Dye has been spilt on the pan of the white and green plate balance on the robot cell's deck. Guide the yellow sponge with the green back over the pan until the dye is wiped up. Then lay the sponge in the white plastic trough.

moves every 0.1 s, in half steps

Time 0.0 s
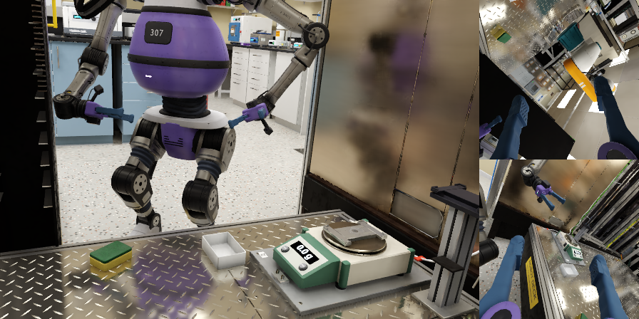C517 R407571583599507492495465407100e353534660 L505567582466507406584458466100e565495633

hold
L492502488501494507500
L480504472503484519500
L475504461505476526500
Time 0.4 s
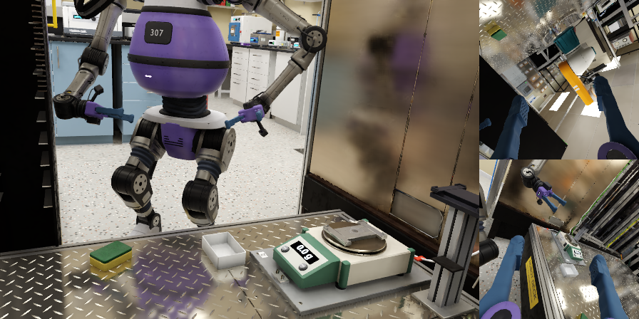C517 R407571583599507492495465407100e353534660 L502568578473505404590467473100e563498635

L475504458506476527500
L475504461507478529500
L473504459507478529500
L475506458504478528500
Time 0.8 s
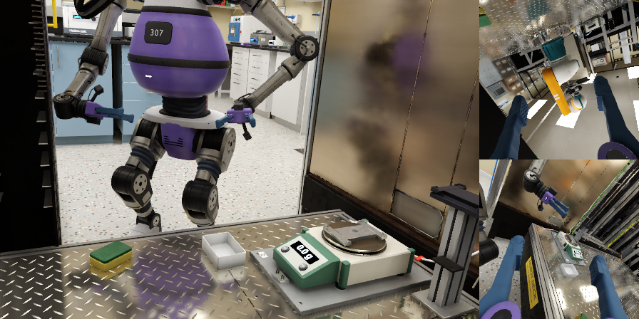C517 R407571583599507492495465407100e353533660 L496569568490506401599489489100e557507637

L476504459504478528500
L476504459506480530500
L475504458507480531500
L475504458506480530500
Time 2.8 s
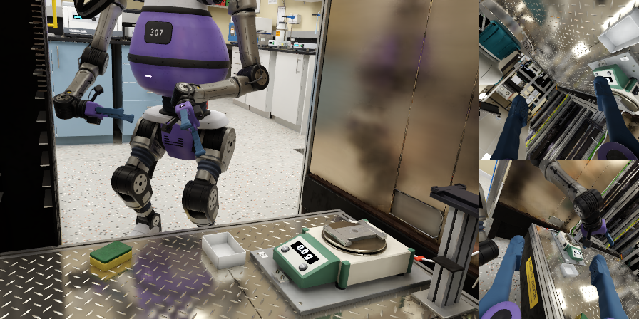C517 R407571583599507492495465407100e353533660 L467574522526546415530579553100e511537625

L472504463507486531500
L470506465507486534500
L469504466509486533500
L470504468509486533500
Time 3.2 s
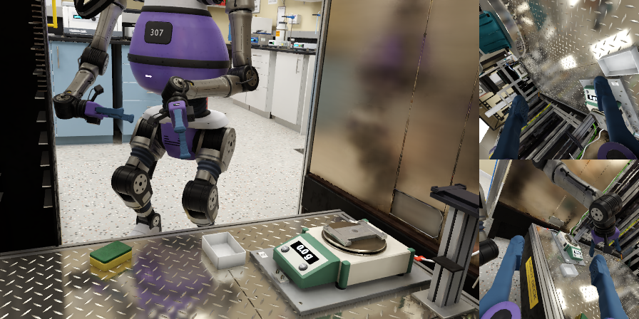C517 R407571583599507492495465407100e353533660 L461575514523558421503580560100e501537620

L469504469509488533500
L469504469509488533500
L467504470509486533500
L466506472509486533500
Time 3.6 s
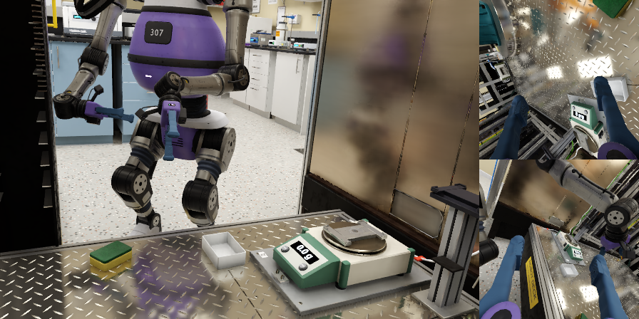C517 R407571583599507492495465407100e353533660 L454576507514567427477574564100e492536614

L466504472510486532500
L466504475510486532500
L464504476510486532500
L464504479511486533500
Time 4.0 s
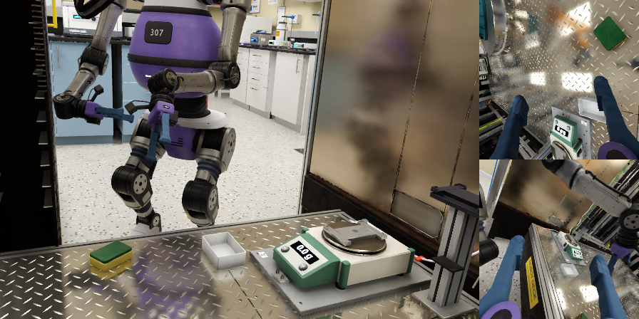C517 R407571583599507492495465407100e353533660 L446577502505575434453560565100e484534608

L463502480511486533500
L461502481513488532500
L460502483513488532500
L460502486513486532500
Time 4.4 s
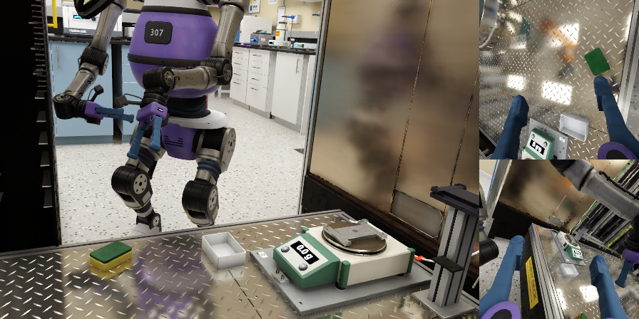C517 R407571583599507492495465407100e353533660 L437578498491581441434539564100e477530602

L460502486513486532500
L458500487514488530500
L458500490514488530500
L455500492514486530500
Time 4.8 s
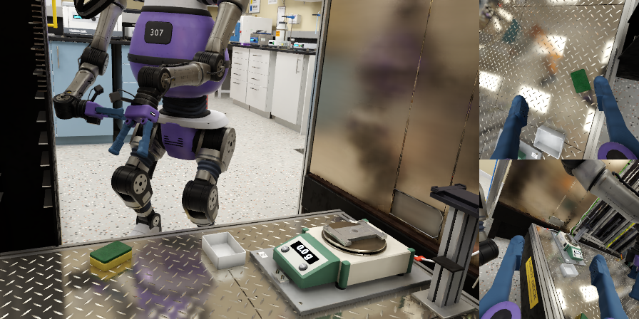C517 R407571583599507492495465407100e353533660 L427578495477583449421515559100e471526597

L455498492516486529500
L468498494512490522500
L486498499
L497500500500500503500
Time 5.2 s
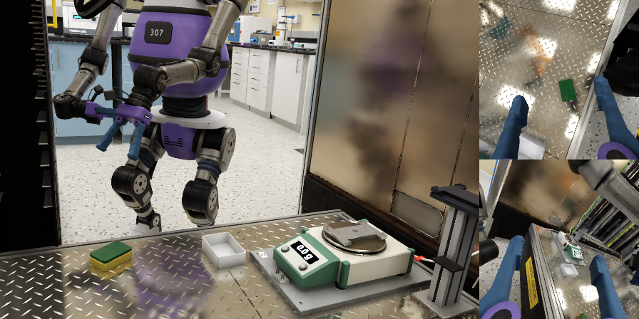C517 R407571583599507492495465407100e353533660 L421578494470583453416501555100e468523594

L500500500
hold
R500504500 L500502500
R500510500e500512500 L500510500e499510499
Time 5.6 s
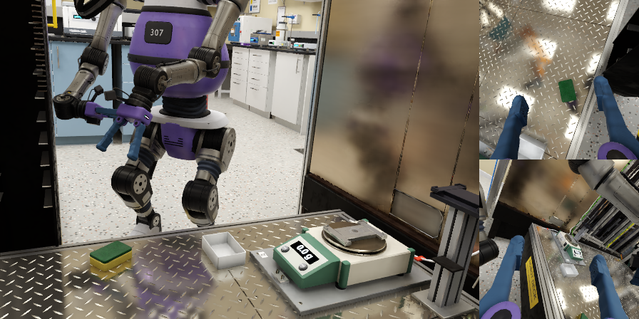C517 R407571583599507492495465407100e353533660 L421578494469583453416500555100e468523594

R500522500e500526503 L501522499e499524499
R500532500e499536501 L500534500e500534500
R500540500e500538500 L500540500e500538500
R500548500e502538496 L500548500e500538497
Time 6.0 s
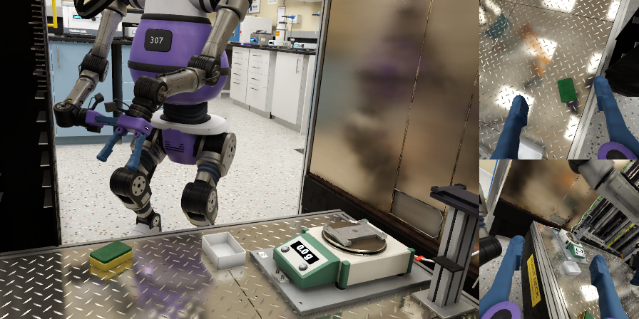C517 R407579583599507492495465407100e353540660 L421587494470583453416500555100e468530594

R500548500e502538496 L500548500e500538497
R500542500e501538499 L501540499e499538499
R500540500e500538500 L500538500e500538500
R500536500e499540501 L499536501e500538500
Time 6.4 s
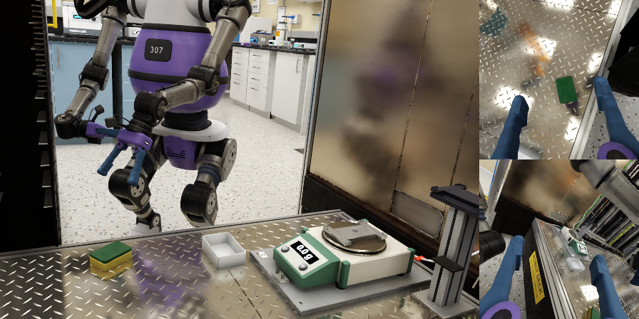C517 R407588583599507492495465407100e353549659 L421595494469583453416500555100e468538594

R500538500e499540501 L500538500e500538500
R500542500e500540500 L500540500e499538499
R500538500e500540500 L500540500e499540499
R500538500e500540500 L500540500e501538499
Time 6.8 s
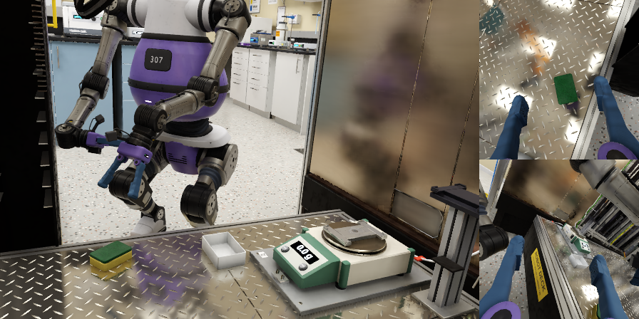C517 R407596583599507492495465407100e353557659 L421604494470583453416500555100e467547594

R500538500e500540500 L500538500e501538499
R500538500e500540500 L500538500e500538500
R500540500e500540500 L500538500e499538499
R500540500e500540500 L500538500e500538500
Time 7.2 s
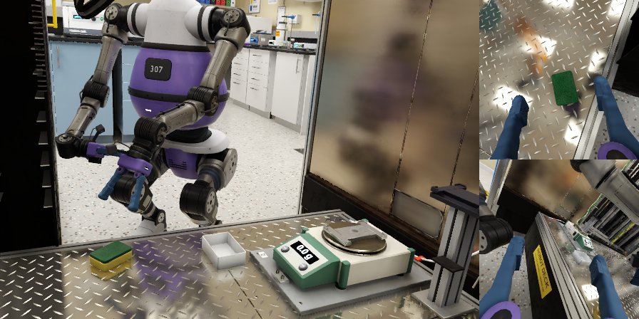C517 R407607583599507492495465407100e353566659 L421614494470583453416500555100e468556594

R500536500e499540501 L500536500e500540500
R500538500e500540500 L500540500e500540500
R500540500e500540500 L500542500e499540499
R500540500e500540500 L500538500e500540500
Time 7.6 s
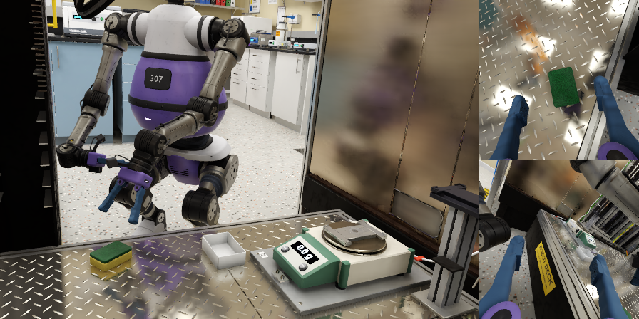C517 R407614583599507492495465407100e353575659 L421622494470583453416500555100e468565594

R500536500e500540503 L500534500e500540500
R500528500e497542506 L501528501e500540500
R500518500e495530507 L500518500e499530501
Re497514503 L500508500
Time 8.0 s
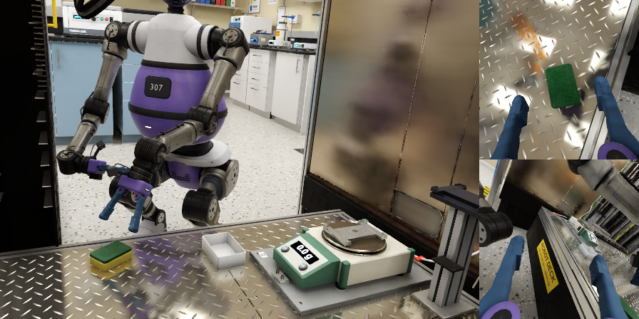C517 R407620583599507492495465406100e353583660 L421628494470583453416500555100e468573594

hold
hold
hold
hold
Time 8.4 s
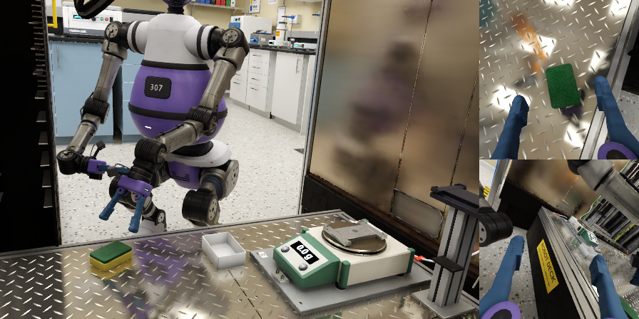C517 R407620583599507492495465407100e353584660 L421628494470583453416500555100e468573594

L500510500500500500486
L501524501
L501546504
L503562506
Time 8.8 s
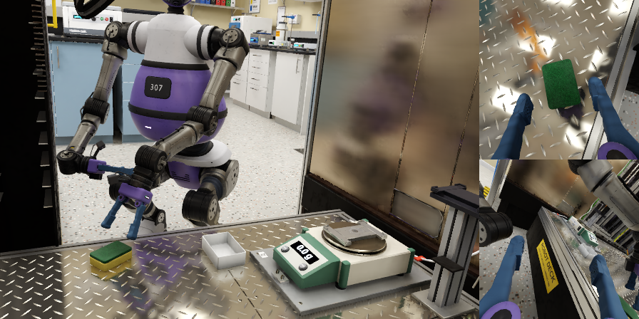C517 R407620583599507492495465407100e353584660 L422635495469583453416500555086e468573594

L503566503
L500560500500502500500
L497544497
L499528499
